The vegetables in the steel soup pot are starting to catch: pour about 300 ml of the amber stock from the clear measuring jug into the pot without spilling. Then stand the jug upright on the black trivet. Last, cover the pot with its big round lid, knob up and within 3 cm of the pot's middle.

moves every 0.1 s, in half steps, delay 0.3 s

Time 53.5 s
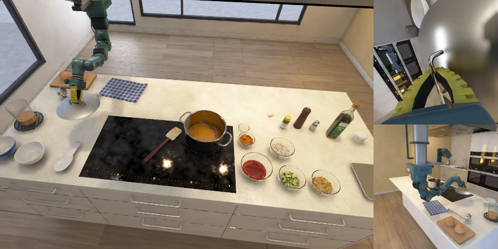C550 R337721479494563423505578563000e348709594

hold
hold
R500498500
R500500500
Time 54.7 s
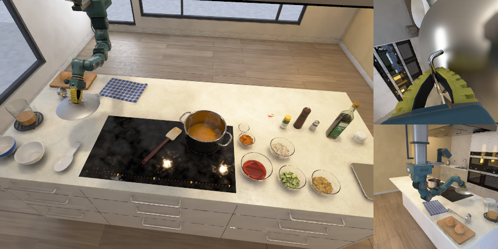C550 R337722479494563422505578563000e348709594

B500527501
B500532501
B499537501
B499543500
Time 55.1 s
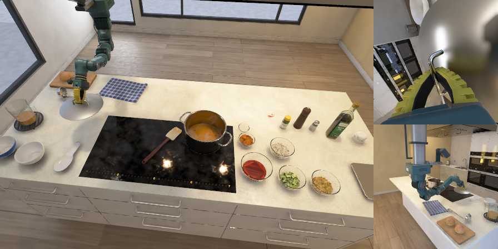C550 R346722478494563422505578563000e356709593

B499548500
B499552501
B499556501
B499560501
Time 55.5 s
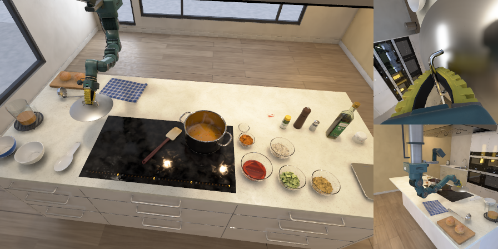C550 R361722476494563422505578563000e369709591

B499563501
B499566501
B499569501
B499572501
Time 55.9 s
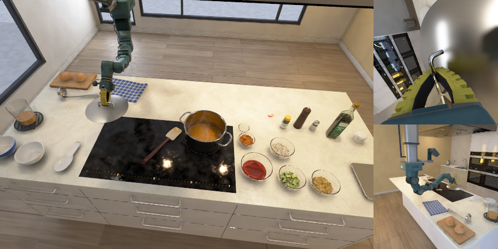C550 R386722473495563422505578563000e393709589

B499573501
B499574501
B500575501
B500576501
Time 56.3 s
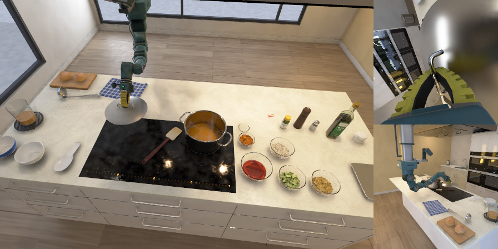C550 R416722470495563422505578563000e422709585

B499575501
B499574501
B499573501
B499572502
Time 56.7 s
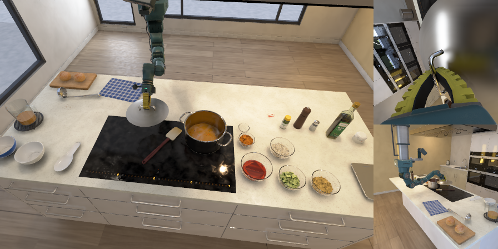C550 R448721466495563422504578563000e454709581

B500570502
B500567501
B500564500
B500560501
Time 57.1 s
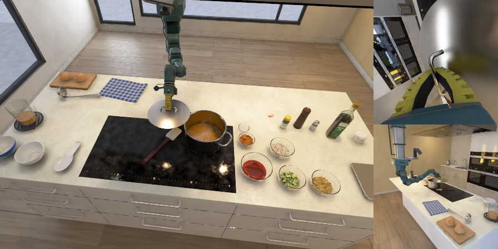C550 R480722462495563422504578563000e485709578

B500557501
B500553501
B500548501
B500543501
